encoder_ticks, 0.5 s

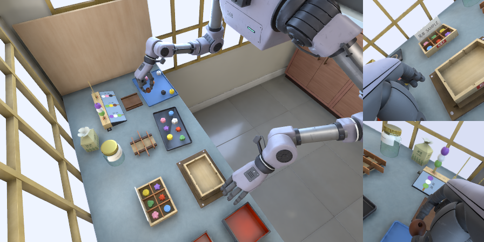R joints -12 7 119 19 -70 2, 410 -241 885, -2 23 -97, 100 9 0, 12, tips 14 26 124, 22 63 125, 5 44 67, -12 41 59, -27 38 54. L joints -47 55 127 8 -40 48, 306 399 906, 0 0 -100, -100 0 0, 96, tips 15 12 123, 26 -105 124, 5 -106 125, -16 -106 122, -40 -102 103. Torso joints 540. Base. Camera 598 536 1654, -26 -53 -81, -88 47 -2
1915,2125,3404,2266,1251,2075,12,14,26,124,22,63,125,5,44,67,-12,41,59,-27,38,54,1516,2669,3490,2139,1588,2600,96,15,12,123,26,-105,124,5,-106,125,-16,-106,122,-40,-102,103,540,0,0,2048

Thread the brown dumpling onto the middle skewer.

2152,2210,3272,2351,1154,2109,0,16,39,121,21,52,122,5,44,63,-11,41,57,-27,39,52,1516,2669,3490,2139,1587,2599,96,15,12,123,26,-105,124,5,-106,125,-16,-106,122,-40,-102,103,540,0,0,2048
